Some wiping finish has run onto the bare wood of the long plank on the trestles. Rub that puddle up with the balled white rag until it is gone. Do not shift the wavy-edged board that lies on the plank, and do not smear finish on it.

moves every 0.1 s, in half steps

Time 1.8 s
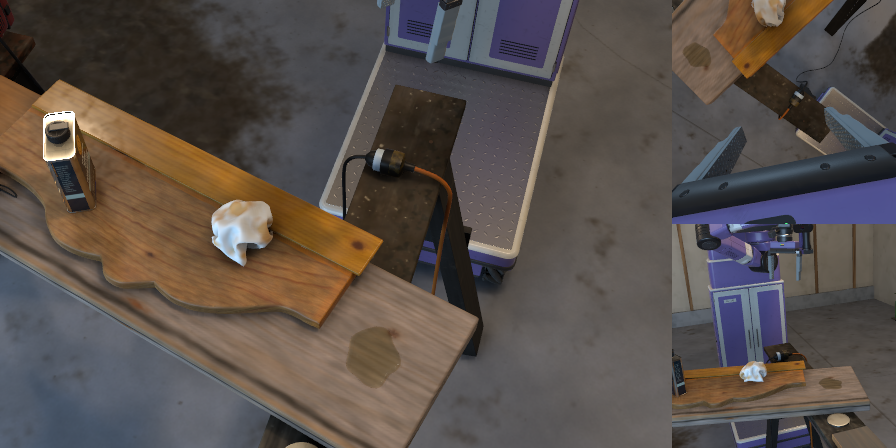C555 R531706474492600498449497586110e478656534

R500498500
R483516494495496506500
R454544484486490513500
R436562476482484518500
R431566472479484519500
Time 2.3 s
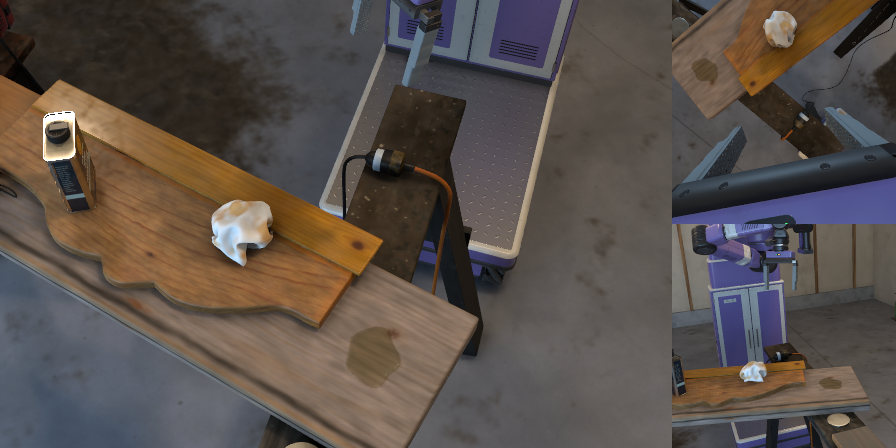C555 R520716470483598487442500581110e474661537

R434564471479484519500
R433562473481484520500
R433562473480484521500
R433564473478484520500
R433564473479484519500
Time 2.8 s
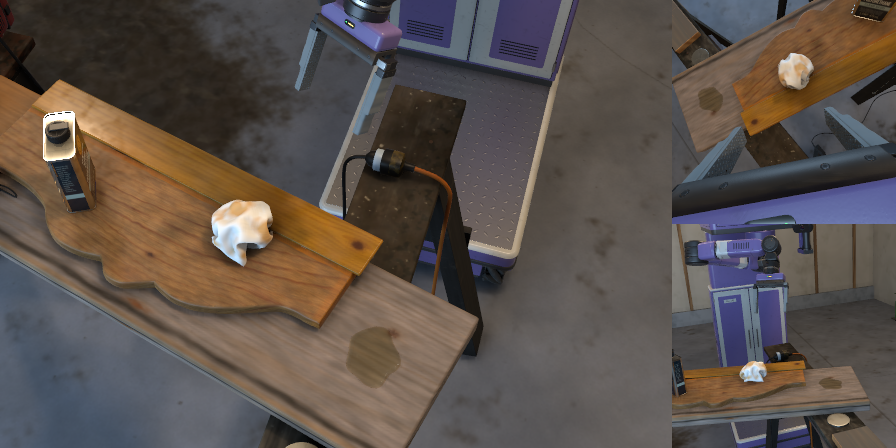C555 R501735462469589466430502571110e467675547

R436562472479484519500
R436560472478484520500
R435560474478484520500
R440556476482484518500
R450548479486486515500
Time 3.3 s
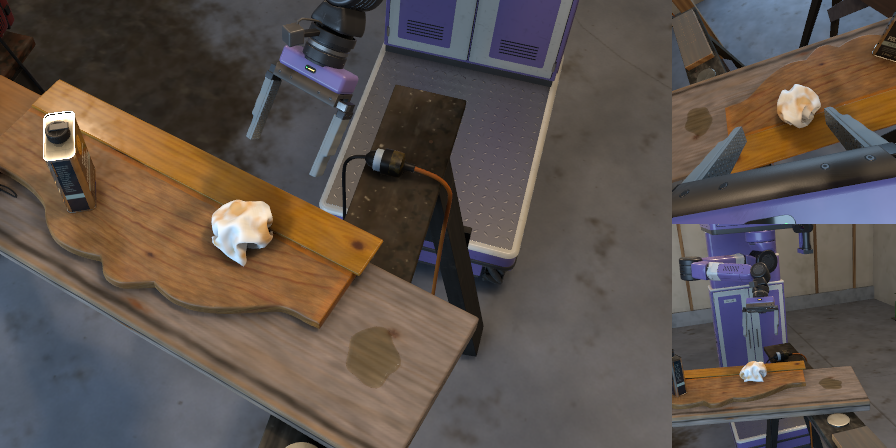C555 R485750455462576448420501560110e464691560

R467530485488492510500
R487510495
R497500501499500502500
hold
hold
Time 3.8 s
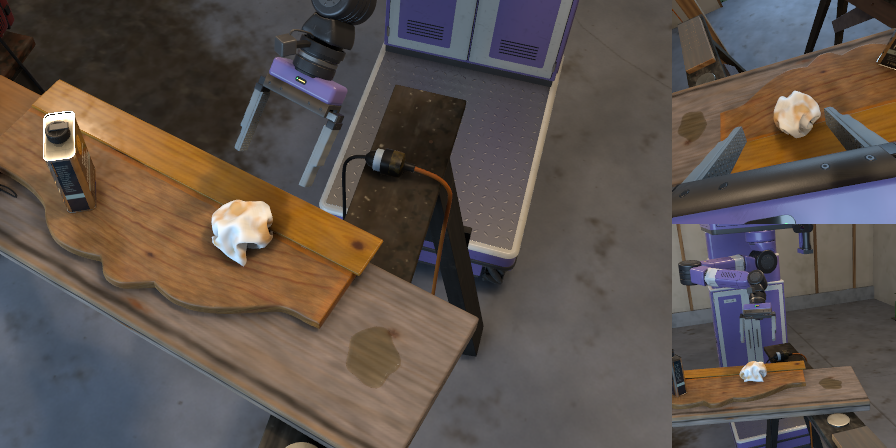C555 R481755453460572443418500557110e463696564

hold
hold
R502496501
R502494501
hold
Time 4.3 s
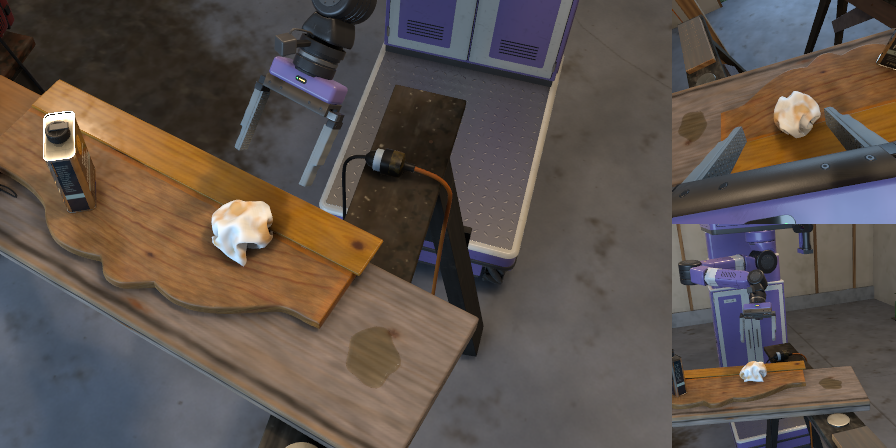C555 R481754453460572443418500557110e463696563

hold
R499502497500500500460
R480524487
R460546477
R455556473
